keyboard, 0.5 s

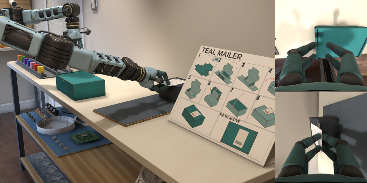R 107 367 1380, 70 42 58, -32 91 -27, 0, tips 19 -7 131, 19 5 131, -19 5 130, -19 -7 130. L -306 301 1660, 3 100 -6, 52 -7 -85, 23, tips 19 20 131, 19 -19 131, -19 -20 131, -19 19 131. Base. Camera 1275, 0 28 96, 100 1 0

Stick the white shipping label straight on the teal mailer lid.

R> r1 L> x1
